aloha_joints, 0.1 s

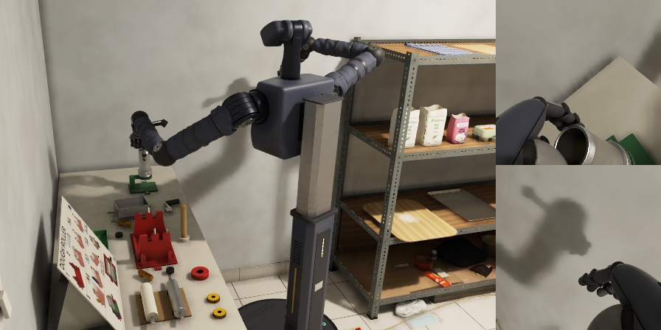R joints 17 112 -7 112 101 -57 22, 457 -437 448, 0 0 -100, 100 0 0, 96, tips 15 -12 123, 21 106 124, 4 106 125, -13 107 122, -28 104 102. L joints 46 32 -35 72 53 -65 -11, 670 250 166, -1 1 -100, -89 46 1, 58, tips 15 -10 124, 23 -84 126, 6 -84 125, -10 -39 62, -22 -40 56. Torso joints 802. Base. Camera -1157 1358 961, 67 -64 -37, -68 -73 4
[0.809, 0.555, -0.603, 1.258, 0.922, -1.134, -0.192, 0.61, 0.015, -0.010, 0.124, 0.023, -0.084, 0.126, 0.006, -0.084, 0.125, -0.010, -0.039, 0.062, -0.022, -0.040, 0.056, 0.299, 1.953, -0.121, 1.962, 1.758, -0.997, 0.381, 1.00, 0.015, -0.012, 0.123, 0.021, 0.106, 0.124, 0.004, 0.106, 0.125, -0.013, 0.107, 0.122, -0.028, 0.104, 0.102, 0.802, 0.000, 0.000, 0.000]

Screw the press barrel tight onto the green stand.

[0.756, 0.508, -0.581, 1.374, 0.557, -1.214, 0.350, 0.60, 0.015, -0.010, 0.124, 0.023, -0.083, 0.126, 0.006, -0.084, 0.125, -0.010, -0.039, 0.065, -0.021, -0.040, 0.057, 0.297, 1.954, -0.118, 1.961, 1.758, -0.997, 0.381, 1.00, 0.015, -0.012, 0.123, 0.021, 0.106, 0.124, 0.004, 0.106, 0.125, -0.013, 0.107, 0.122, -0.028, 0.104, 0.102, 0.801, 0.000, 0.000, 0.000]
